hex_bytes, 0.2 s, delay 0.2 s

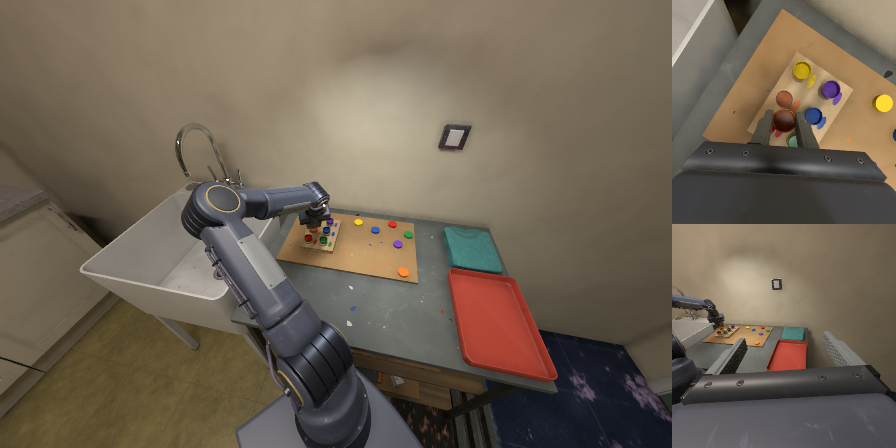R 463 281 -117, 1 10 99, 100 -5 -1, 110. L -89 605 649, -12 91 40, 96 0 28, 31. Base. Head 56 43. Camera 1506, 0 68 73, 100 0 0

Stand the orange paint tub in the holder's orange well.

8008008008008008000008998088B6800800800BF1800800800800800
